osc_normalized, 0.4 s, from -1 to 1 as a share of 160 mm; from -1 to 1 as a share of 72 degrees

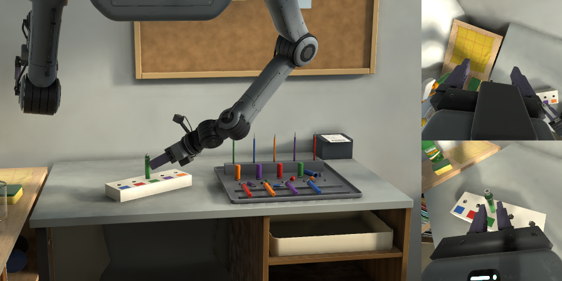R 334 6 90, 42 75 -50, 87 -49 0, 24. L 466 368 326, 40 19 -90, 17 -98 -12, 94. Base. Camera -1459 81 579, 96 -13 -23, -14 -99 0

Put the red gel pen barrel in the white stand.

[-0.116, -0.456, 0.016, -0.146, 0.106, -0.145, 0.49, 0.000, 0.000, 0.000, 0.000, 0.000, 0.000, -1.00, 0.000, 0.000, 0.000]
